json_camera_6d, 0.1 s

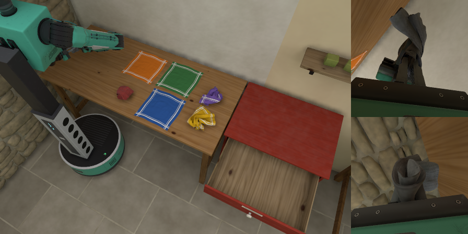R -791 -589 2058, -75 -27 60, 22 76 62, 16. L -804 -551 2016, 62 -61 49, -42 -79 -44, 8. Base. Camera 2385, -4 -52 -85
{"right": {"position": [-0.791, -0.589, 2.058], "rotation": [0.621, -0.594, 0.512, 0.215, 0.757, 0.617], "gripper": 0.016}, "left": {"position": [-0.804, -0.551, 2.016], "rotation": [-0.661, -0.064, 0.747, -0.424, -0.789, -0.444], "gripper": 0.008}, "base": [0.000, 0.000, 0.000]}

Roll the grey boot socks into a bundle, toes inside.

{"right": {"position": [-0.791, -0.589, 2.058], "rotation": [0.621, -0.594, 0.512, 0.214, 0.757, 0.618], "gripper": 0.013}, "left": {"position": [-0.805, -0.551, 2.016], "rotation": [-0.661, -0.065, 0.747, -0.424, -0.789, -0.444], "gripper": 0.013}, "base": [0.000, 0.000, 0.000]}
